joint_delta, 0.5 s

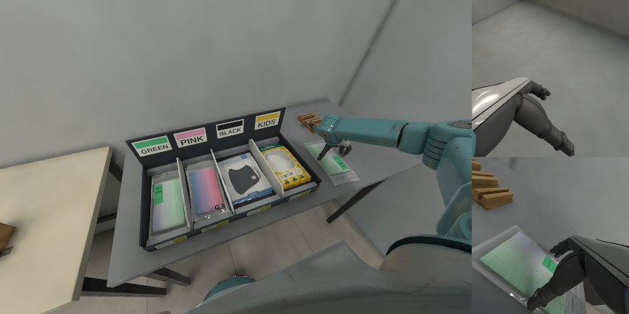R joints 74 68 -94 79 49 -82 121, 436 -596 31, -1 -4 -100, -12 -99 4, 96, tips 15 -10 124, 21 103 125, 4 104 125. L joints 140 62 -23 134 69 -115 136, 207 298 752, 83 -50 24, -45 -86 -24, 96, tips 15 12 123, 21 -106 124, 4 -106 125. Torso joints 340. Base. Head -20 48. Camera 131 -27 554, 63 -23 -74, -34 -94 0

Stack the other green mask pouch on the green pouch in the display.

R483488498483496518509500t500502501i500499500m500499500 L500499500500500500500500m500500500 B500500500 E500500
